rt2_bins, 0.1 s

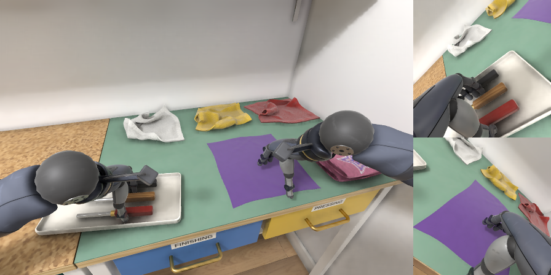R 414 -319 846, 0 0 -100, 100 0 0, 96, tips 15 -12 123, 21 106 124, 4 106 125, -13 107 122, -28 104 102. L 481 42 822, 1 0 -100, -97 25 -1, 64, tips 15 -7 124, 21 -86 126, 4 -86 125, -12 -87 122, -27 -89 109. Base. Head -20 35. Camera 132 -30 1220, 77 -28 -57, -34 -94 0

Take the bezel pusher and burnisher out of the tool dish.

0 128 128 128 128 128 128 0 128 128 128 128 128 128 128 128 128 128 128 128 128 128 128 128 128 128 128 128 128 98 128 125 128 128 131 128 128 132 128 128 131 128 128 131 128 128 128 128 128 128
